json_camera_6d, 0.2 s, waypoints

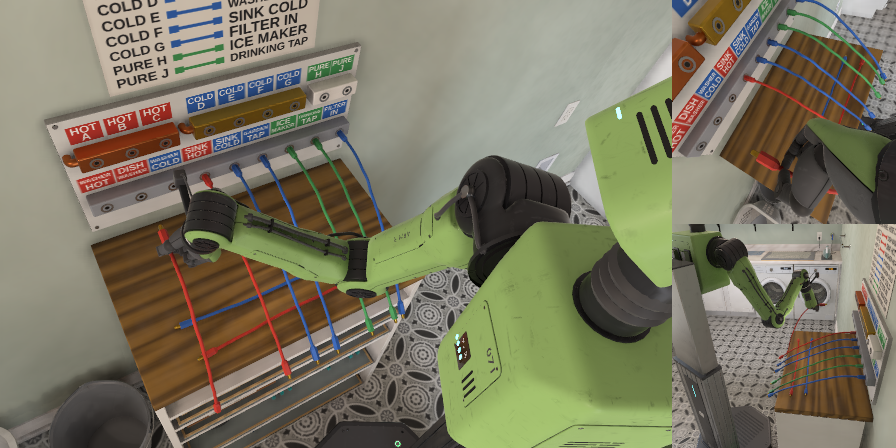R -301 53 913, -84 36 41, 45 3 89, 0, tips 17 37 107, 19 54 109, 7 45 62, -10 44 55. Base. Camera 1904, 13 -59 -80
{"arm": {"position": [-0.301, 0.053, 0.913], "rotation": [-0.310, -0.932, 0.188, 0.452, 0.030, 0.891], "gripper": 0.000, "thumb": [0.017, 0.037, 0.107], "index": [0.019, 0.054, 0.109], "middle": [0.007, 0.045, 0.062], "ring": [-0.010, 0.044, 0.055]}, "base": [0.000, 0.000, 0.000]}

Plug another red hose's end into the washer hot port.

{"arm": {"position": [-0.301, 0.053, 0.913], "rotation": [-0.310, -0.932, 0.189, 0.452, 0.031, 0.892], "gripper": 0.000, "thumb": [0.019, 0.051, 0.099], "index": [0.022, 0.041, 0.100], "middle": [0.007, 0.045, 0.061], "ring": [-0.010, 0.044, 0.055]}, "base": [0.002, 0.000, 0.003]}
